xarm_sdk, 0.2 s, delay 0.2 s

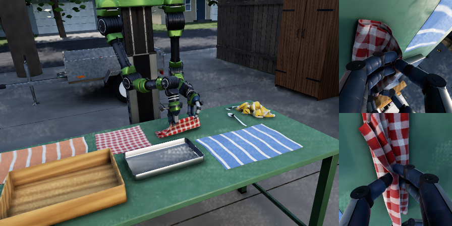R 569 -21 60, -26 0 -97, -97 -1 26, 0, tips 0 -4 146, 12 4 148, -12 5 147. L 566 119 68, 69 -27 -67, 72 33 61, 0, tips 0 6 142, 12 -6 144, -12 -6 144. Base. Camera 1787 -504 673, -86 33 -39, 38 93 -5
right.set_servo_cartesian([569.2, -21.3, 59.7, 165.0, 0.1, -89.6])
right.set_gripper_position(0)
right.move_thumb(0.0, -4.3, 146.1)
right.move_index(11.5, 3.8, 147.7)
right.move_middle(-11.5, 4.6, 146.7)
left.set_servo_cartesian([566.3, 119.3, 67.7, 137.6, 25.0, 93.5])
left.set_gripper_position(0)
left.move_thumb(0.0, 5.6, 141.9)
left.move_index(11.5, -6.1, 144.3)
left.move_middle(-11.5, -6.0, 144.1)
base.move(0.0, 0.0, 0.0)

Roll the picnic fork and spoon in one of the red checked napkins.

right.set_servo_cartesian([560.4, -21.9, 61.7, 181.3, 0.0, -89.6])
right.move_thumb(0.0, 12.4, 137.6)
right.move_index(11.5, -10.3, 140.6)
right.move_middle(-11.5, -6.9, 141.2)
left.set_servo_cartesian([560.5, 119.9, 66.1, 137.7, 25.0, 93.5])
left.move_thumb(0.0, -0.3, 139.0)
left.move_index(11.5, -0.9, 142.1)
left.move_middle(-11.5, -0.8, 141.9)
